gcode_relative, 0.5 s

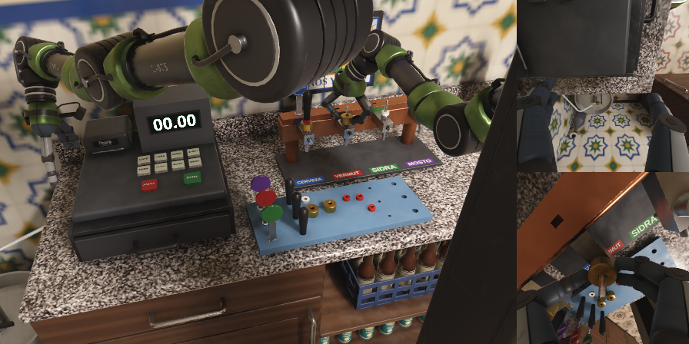R 680 -119 1076, -1 -1 -100, -56 -83 2, 31, tips 0 -25 127, 12 23 131, -12 23 130. L 580 628 1149, 0 0 -100, -99 12 0, 126, tips 0 75 145, 12 -74 147, -12 -74 147. Base. Camera -289 327 1687, 79 -15 -60, -21 -98 -4

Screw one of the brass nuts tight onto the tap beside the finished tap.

T1 G91 G1 X-1.3 Y0.3 Z0.1 A0.1 B-0.2 C51.0 S26.5
T1 M100 (thumb) 0.0 3.4 -1.0
T1 M100 (index) 0.0 -5.4 -2.3
T1 M100 (middle) 0.0 -5.5 -2.4
T2 G91 G1 X-0.1 Y-0.4 Z0.1
